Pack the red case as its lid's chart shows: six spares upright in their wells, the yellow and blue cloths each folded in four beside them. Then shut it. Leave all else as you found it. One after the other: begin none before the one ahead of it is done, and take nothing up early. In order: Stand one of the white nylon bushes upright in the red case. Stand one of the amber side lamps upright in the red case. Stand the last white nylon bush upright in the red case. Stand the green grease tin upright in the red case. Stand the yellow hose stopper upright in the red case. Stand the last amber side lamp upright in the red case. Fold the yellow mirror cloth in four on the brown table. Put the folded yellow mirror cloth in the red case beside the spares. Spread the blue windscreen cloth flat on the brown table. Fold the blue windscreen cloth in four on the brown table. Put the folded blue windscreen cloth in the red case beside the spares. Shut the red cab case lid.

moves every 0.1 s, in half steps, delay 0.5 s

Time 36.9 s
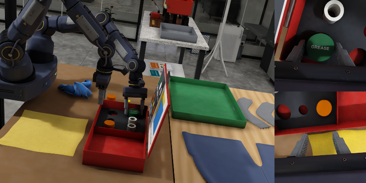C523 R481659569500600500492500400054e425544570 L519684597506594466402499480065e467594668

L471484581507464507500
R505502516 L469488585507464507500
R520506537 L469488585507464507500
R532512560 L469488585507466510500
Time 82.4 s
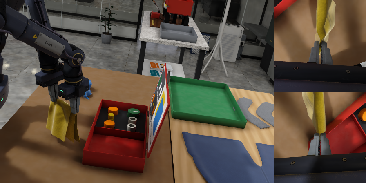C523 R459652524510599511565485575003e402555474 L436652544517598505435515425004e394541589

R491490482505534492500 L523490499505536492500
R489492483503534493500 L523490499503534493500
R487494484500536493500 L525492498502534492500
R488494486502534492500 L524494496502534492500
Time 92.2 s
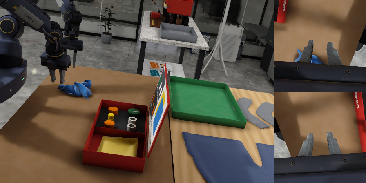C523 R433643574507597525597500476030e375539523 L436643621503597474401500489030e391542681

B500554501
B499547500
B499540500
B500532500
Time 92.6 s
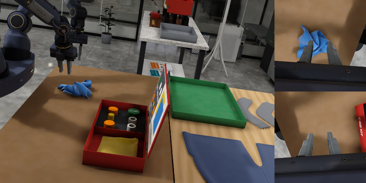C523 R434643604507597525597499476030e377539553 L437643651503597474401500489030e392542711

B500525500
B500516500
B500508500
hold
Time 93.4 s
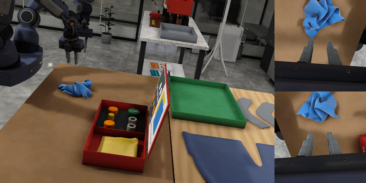C523 R436643636506597525597500477030e379540588 L439643683503596474401500489030e394542746

R485518514498522504500
R481526522496530505500
R479528523494536506500
R478528524494536506500
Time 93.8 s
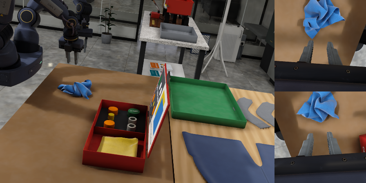C523 R436643636507597525597500476030e379539588 L439643683503597474401500489030e394542747

R479528523494536506500
R478530524494538506500
R476530523494538506500
R476530523494538506500
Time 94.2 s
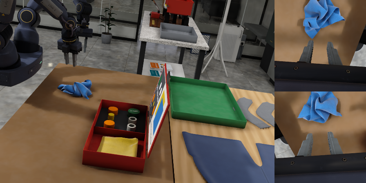C523 R434648639508597522592502460033e381539591 L439643683503597474401500489030e394542747

R478530524496536505500
R476530525496536505500
R478528524494536506500
R476528523495538508500
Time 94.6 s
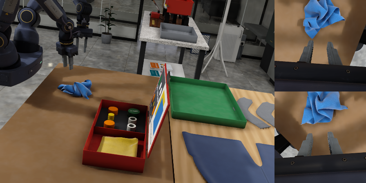C523 R429654644508599515577504436033e385539598 L439643683503597474401500489030e394542747

R476530523495538508500
R476530523496536505500
R478530524496536505500
R476530525494536506500
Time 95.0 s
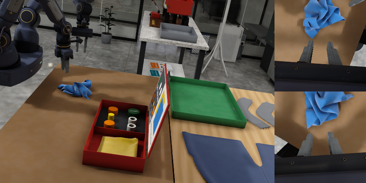C523 R425661649507599510557504418033e389539609 L439643683503597474401500489030e394542747

R476528523494536506500
R482522519496530505500
R485518514498524504500
R490510507
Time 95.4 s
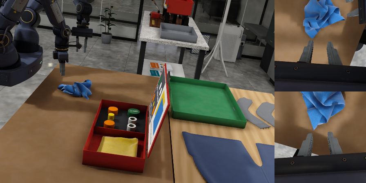C523 R420667654504600504532503405033e393540622 L439643683503597474401500489030e394542747

R494502502500504500500
hold
hold
R499522498
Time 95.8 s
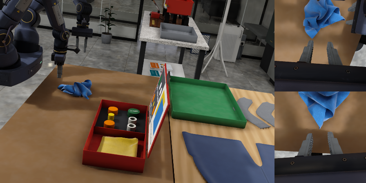C523 R416673659500600500508500400033e395543634 L439643683503597474401500489030e394542747

R499544498500502500500
R499554498
R497550499500502500500
R496550498500504500500
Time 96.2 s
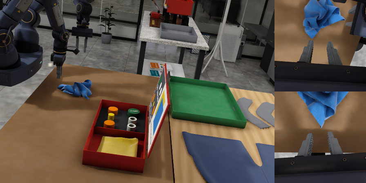C523 R415674660500600500504500400033e395543637 L439643683503597474401500489030e394542747

R499548498
R499534498
R499518498502500499500
hold
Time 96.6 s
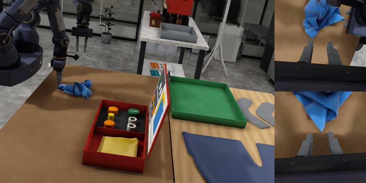C523 R415683660500600499503500400033e400548642 L439643683503597474401500489030e394542747

hold
R497500499
hold
R497498499500500500467
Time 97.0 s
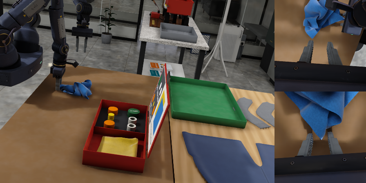C523 R415692660500600500502500400033e406556649 L439643683503597474401500489030e394542747

hold
hold
hold
hold
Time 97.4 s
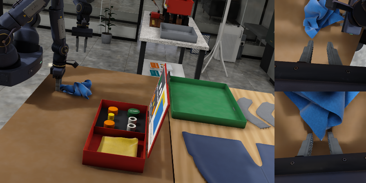C523 R415692660500600500502500400033e406557649 L439643683503597474401500489030e394542747

hold
hold
hold
R481474500499502496500 L504496528500500500540
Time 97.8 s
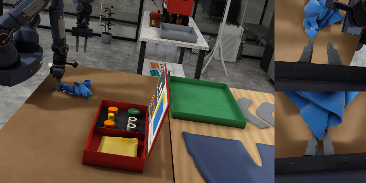C523 R415692660500600500502500400004e406556649 L439643683503597474401500489030e394542747

R466444503500502493500 L509496561500498500540
R473416513501502490500 L511494586500496500540
R498404518500502488500 L514494594500496500540
R523400524500502488500 L518492601500498500538
R539402530498502489500 L518492601502498499500
R547400532498502489500 L517494603502496499500
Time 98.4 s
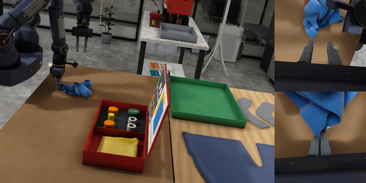C523 R414690659501600500501500400002e404555649 L440643685503597474401500489030e393542748

R546404530500502488500 L515494600
R547402529500502488500 L516492602500496500500
R547404529501504490500 L517492599
R549402530501504490500 L516494602
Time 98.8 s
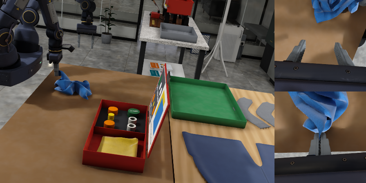C523 R413671663509600500500500400002e386540643 L443642705503596474401500487071e386542754

R546404530500502488500 L515494600503496501500
R546402530500502488500 L515494600
R545404528500502488500 L515494596500496500500
R545404528500502488500 L513494578
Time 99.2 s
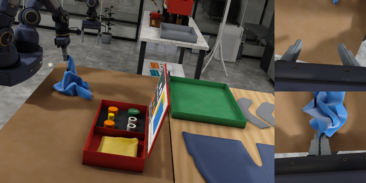C523 R423650670517599499499499400002e375534635 L447640727504596474401500484080e380542758

R546402530500502488500 L508494559
R545406528500502488500 L502496529
R545404528500502488500 L500498507
R545402528500502488500
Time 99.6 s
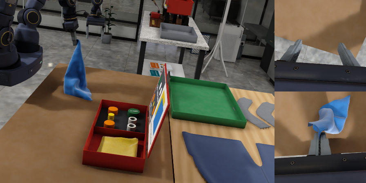C523 R434629677524597499496500400002e371532631 L451639749505597474402500482080e380544762

R542410520501502490500
R531444492499502491500
R518482455500502493500
R501520425
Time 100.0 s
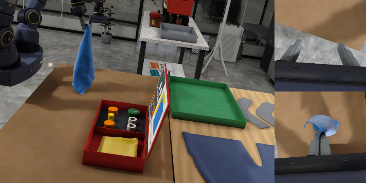C523 R444608684532595498495500400002e370532632 L454638762505596474402500481080e382546765

R489546409
R483562411
R483568416502500503500
R487572418504500507500
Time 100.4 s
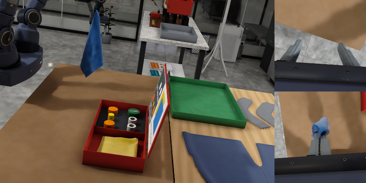C523 R453591687538592497494500400002e372533635 L454639762505596474402500481080e382546765

R488576419507500510500
R487578422507498510500
R487578422508498509500
R489578424509500511500
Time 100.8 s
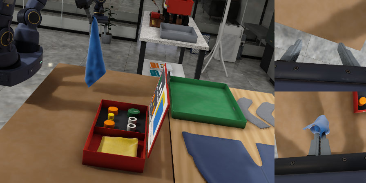C523 R452599670540592498493500400002e368531623 L454638762505596474402500481080e382546765

R489576424508500512500 L497498492
R490576426508498512500 L495498467503500501500
R489580424509498511500 L492498436
R489580424508498509500 L488496408504502499500
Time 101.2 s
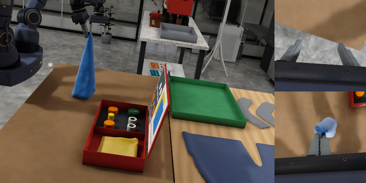C523 R450616653534594501494504400002e368531614 L454638762505596474402500481080e382546765

R489580424507498510500 L486496394504504499500
R489580424508500512500 L487498392506504501500
R489580424508500512500 L487498389504504502500
R489578424507498510500 L487498389503504501500
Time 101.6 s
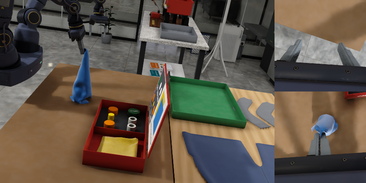C523 R448633637526596508494509401002e372532608 L453639760505597475402500481080e382546764

R490576426508498509500 L488498393504502499500
R490576426508500509500 L486498394504502499500
R490578426507500510500 L487498392503504501500
R490578426507498510500 L487498392504504502500
